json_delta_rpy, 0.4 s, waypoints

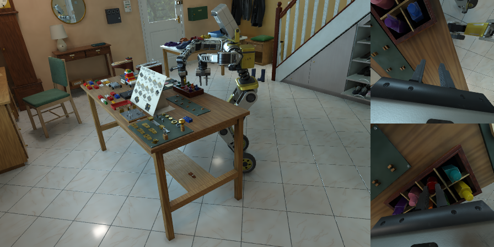R 476 66 873, 1 1 -100, 20 -98 -1, 16. L 300 240 921, 0 0 -100, -100 8 0, 34. Base. Camera 327 2268 1609, 6 -89 -45, -100 -3 -8

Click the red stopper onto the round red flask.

{"right": {"position": {"x": 0.4, "y": 0.2, "z": 5.8}, "rotation": {"roll": -0.3, "pitch": 1.1, "yaw": -0.4}, "grip": 0.00}, "left": {"position": {"x": 1.4, "y": 0.2, "z": 0.0}, "rotation": {"roll": 0.0, "pitch": 0.1, "yaw": 0.0}}, "base": {"forward": -0.1, "left": 0.0, "turn_left": 0.0}}
